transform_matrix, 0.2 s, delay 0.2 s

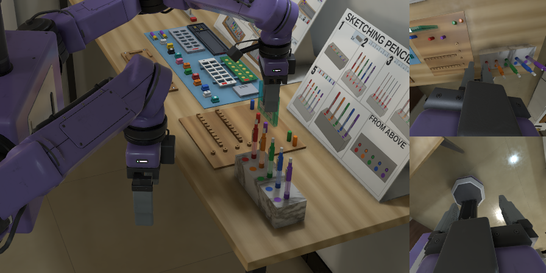R 341 -202 246, 0 0 -100, 0 -100 0, 94. L 570 225 173, 1 0 -100, 9 -100 1, 19. Base. Camera 442 -1065 953, -1 83 -56, 100 2 2
right matrix: 1.000 0.002 0.002 0.341 0.002 -1.000 0.002 -0.202 0.002 -0.002 -1.000 0.246; gripper: 0.094
left matrix: 0.996 0.091 0.012 0.570 0.091 -0.996 -0.004 0.225 0.012 0.005 -1.000 0.173; gripper: 0.019
base: 0.000 0.000 0.000

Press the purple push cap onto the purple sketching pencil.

right matrix: 1.000 0.002 0.001 0.341 0.002 -1.000 0.001 -0.202 0.001 -0.001 -1.000 0.246
left matrix: 0.975 0.221 0.006 0.582 0.221 -0.975 -0.003 0.315 0.006 0.004 -1.000 0.116
